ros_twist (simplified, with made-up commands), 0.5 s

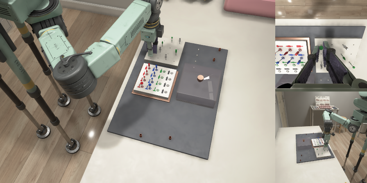R 576 134 840, 0 0 -100, -10 100 0, 9. Base. Camera 856 -524 1628, -27 48 -83, 92 40 -6

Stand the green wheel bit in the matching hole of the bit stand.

twist: {linear: {x: 0.005, y: -0.007, z: 0.048}, angular: {x: 0.00, y: 0.00, z: 0.00}}
gripper: {position: 0.000}
cmd_vel: {linear: {x: 0.000, y: 0.000}, angular: {z: 0.000}}
